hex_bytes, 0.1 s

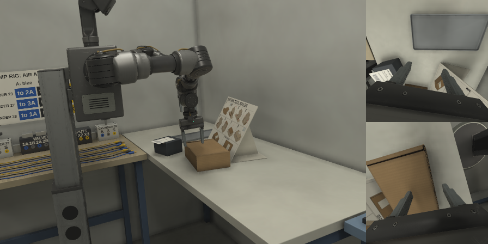R 22 426 1522, 5 100 1, -98 5 -21, 76. L 9 339 1955, 1 100 -7, 98 0 21, 76. Base. Camera 540, -1 21 98, 100 7 0

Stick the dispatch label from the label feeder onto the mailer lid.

8008008008008008005048008008008008008004F4800800800
